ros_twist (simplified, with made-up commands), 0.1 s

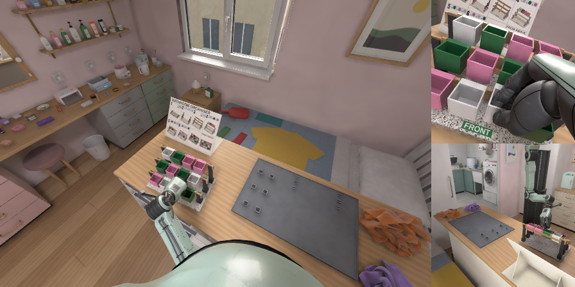R 427 388 122, 14 33 -93, 98 -16 9, 0, tips 19 47 148, 30 63 150, 8 64 150, -13 51 67. Base. Camera 105 28 933, 64 24 -73, 35 -94 0

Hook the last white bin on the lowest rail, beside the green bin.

twist: {linear: {x: 0.013, y: -0.004, z: -0.029}, angular: {x: 0.02, y: -0.03, z: 0.00}}
gripper: {position: 0.000}
thumb: {thumb_x: 0.000, thumb_y: 0.000, thumb_z: 0.000}
index: {index_x: 0.000, index_y: 0.000, index_z: 0.000}
middle: {middle_x: 0.000, middle_y: 0.000, middle_z: 0.000}
ring: {ring_x: 0.000, ring_y: 0.000, ring_z: 0.000}
cmd_vel: {linear: {x: 0.000, y: 0.000}, angular: {z: 0.00}}
